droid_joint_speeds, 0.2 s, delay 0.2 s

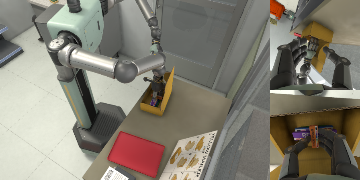R joints 93 14 -114 88 -66 3 82, 530 -50 900, 0 1 -100, 13 99 1, 20, tips 0 -20 145, 23 17 147, 0 17 147, -23 17 147. L joints 87 70 -121 115 -11 20 -21, 478 155 970, 21 -83 -52, 92 34 -17, 45, tips 0 32 145, 23 -30 146, 0 -30 146, -23 -30 147. Torso joints 800. Base. Camera 645 -867 1934, -20 61 -77, 96 28 -3

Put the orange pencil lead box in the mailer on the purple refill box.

[0.20, 0.12, 0.08, 0.19, -0.08, 0.16, 0.12, 0.76, 0.000, -0.030, 0.001, 0.000, 0.026, 0.000, 0.000, 0.026, 0.000, 0.000, 0.026, 0.000, 0.03, 0.02, 0.01, 0.03, -0.03, 0.00, 0.01, 0.65, 0.000, 0.000, 0.000, 0.000, 0.000, 0.000, 0.000, 0.000, 0.000, 0.000, 0.000, 0.000, -0.012, 0.000, 0.000, 0.00]
